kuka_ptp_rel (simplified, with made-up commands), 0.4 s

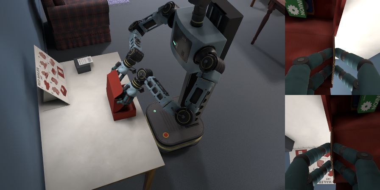R joints 41 32 -67 119 11 -94 -13, 485 -94 810, 63 -9 -77, 15 99 1, 0, tips 19 -7 131, 19 6 130, -19 8 130, -19 -6 130. L joints 39 33 -65 119 11 -91 -18, 491 94 810, 64 5 -76, -9 100 -1, 0, tips 19 8 130, 19 -5 130, -19 -6 131, -19 7 131. Torso joints 623. Base. Camera 675 832 1839, -24 -57 -79, -94 33 5

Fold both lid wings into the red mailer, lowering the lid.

R: PTP_REL {A1 -5.64, A2 3.95, A3 -11.57, A4 1.65, A5 -25.96, A6 5.62, A7 9.50}
R: GRIP(0.4)
L: PTP_REL {A1 -6.64, A2 5.35, A3 -10.34, A4 2.23, A5 -26.22, A6 8.42, A7 10.03}
L: GRIP(0.1)
L: SET_middle({middle_x 0.0, middle_y 1.0, middle_z -0.8})
